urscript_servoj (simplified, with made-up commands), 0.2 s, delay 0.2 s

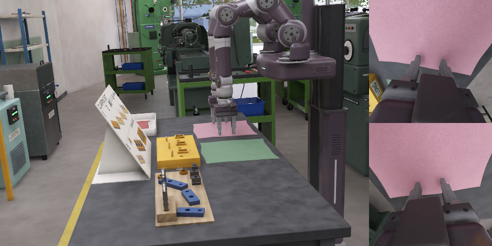R joints -16 36 56 88 49 0 -124, 331 -109 18, -1 0 -100, 100 2 -1, 50. L joints -20 36 57 88 -56 0 -13, 326 93 16, -1 0 -100, -100 -3 1, 50. Torso joints 820. Base. Camera 544 1868 506, -2 -97 -24, -100 4 -6
right: servoj([-0.2839, 0.6203, 0.9826, 1.5435, 0.8613, 0.0041, -2.1695])
right: rq_move(119)
left: servoj([-0.3498, 0.6229, 0.9883, 1.5369, -0.9721, 0.0012, -0.2228])
left: rq_move(118)
set_torso([0.820])
set_base([0.000, 0.000, 0.0000])

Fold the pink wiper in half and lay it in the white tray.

right: servoj([-0.2829, 0.6302, 0.9898, 1.5265, 0.8593, 0.0042, -2.1684])
left: servoj([-0.3502, 0.6297, 0.9928, 1.5255, -0.9716, 0.0009, -0.2228])
